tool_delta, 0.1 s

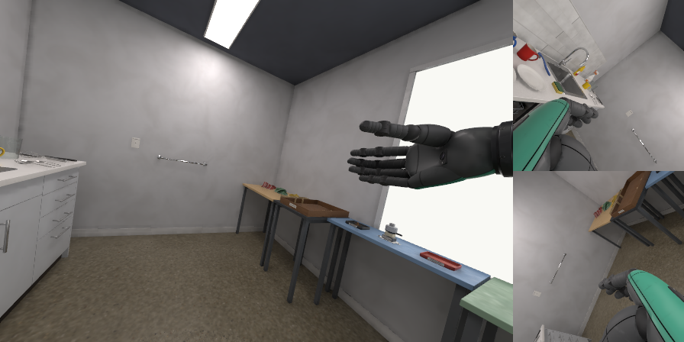R 170 -61 294, -90 1 43, 42 26 87, 96, tips 15 -12 123, 21 106 124, 4 106 125, -13 107 122, -28 104 102. L -352 -10 77, 5 -4 100, 100 5 -5, 96, tips 15 12 123, 21 -106 124, 4 -106 125, -13 -107 122, -28 -104 102. Base. Head -38 -11. Camera 1213, 1 6 100, 98 -19 0

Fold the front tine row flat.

R500500501500500500500 L499499500500500500500 B506532432
